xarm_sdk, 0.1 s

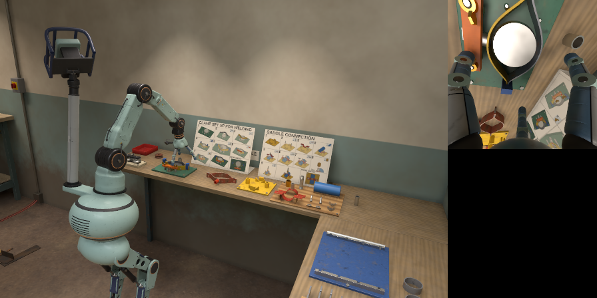R 490 -100 929, 17 -4 -98, 96 -22 18, 142, tips 0 -89 143, 71 41 147, -71 41 147. Base. Camera -1232 -1170 1685, 86 39 -32, 42 -91 3
arm.set_servo_cartesian([489.6, -99.5, 929.2, 169.8, 0.0, 76.9])
arm.set_gripper_position(850)
arm.move_thumb(0.0, -89.1, 143.4)
arm.move_index(71.0, 41.2, 146.6)
arm.move_middle(-71.5, 41.0, 146.9)
base.move(0.0, 0.0, 0.0)

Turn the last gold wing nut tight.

arm.set_servo_cartesian([496.8, -98.8, 931.2, 168.9, -0.4, 75.6])
arm.set_gripper_position(818)
arm.move_thumb(0.0, -53.1, 152.4)
arm.move_index(70.6, 40.7, 146.5)
arm.move_middle(-71.4, 40.9, 146.9)
base.move(0.1, -0.1, 0.0)
